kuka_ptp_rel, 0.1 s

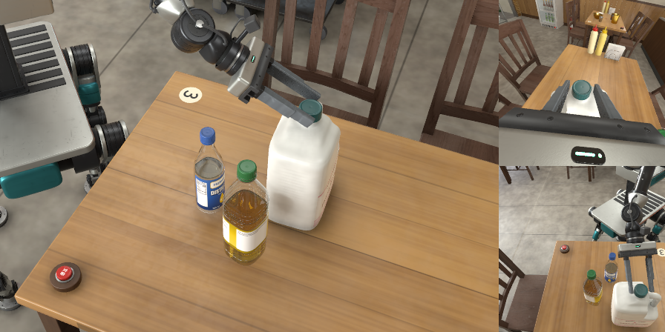R joints -50 60 -22 73 -58 -26 -115, 644 561 285, 51 69 -52, 80 -60 0, 60. Torso joints 277. Camera 1453 68 1205, -59 27 -76, 39 92 2

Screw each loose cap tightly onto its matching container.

PTP_REL {A1 1.78, A2 1.34, A3 -0.12, A4 -3.12, A5 -5.73, A6 -4.10, A7 2.91}
